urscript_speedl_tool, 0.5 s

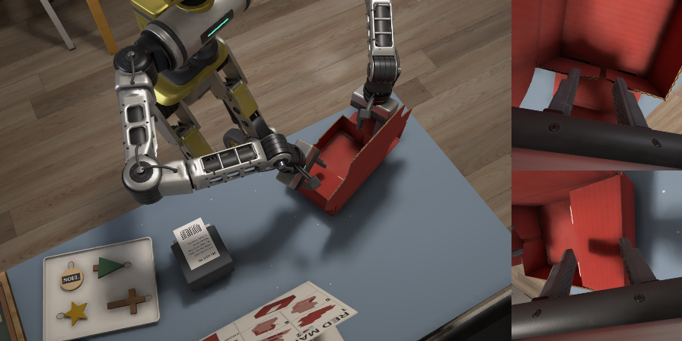R 111 1128 584, 48 86 15, -51 41 -76, 54. L 264 1155 736, -2 98 -18, -75 10 65, 42. Base. Camera 1235, -3 88 47, 100 4 0

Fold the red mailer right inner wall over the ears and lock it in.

speedl(in_tool([-0.013, 0.030, 0.056, -0.67, 0.17, -0.05]), a=5) # right
rq_move(157) # right
speedl(in_tool([0.000, 0.000, 0.000, 0.00, 0.00, 0.00]), a=5) # left
rq_move(156) # left
set_base([0.000, 0.000, 0.000])
